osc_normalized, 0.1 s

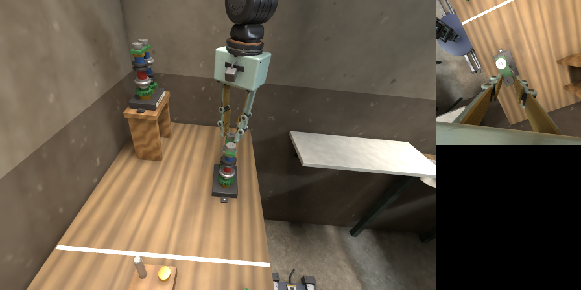R 735 167 214, 0 0 -100, 86 51 0, 37. Base. Camera 301 462 566, 68 -39 -62, -44 -89 8

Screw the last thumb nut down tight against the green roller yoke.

[-0.001, 0.000, 0.002, 0.000, 0.000, 0.245, 0.58, 0.000, 0.000, 0.000]
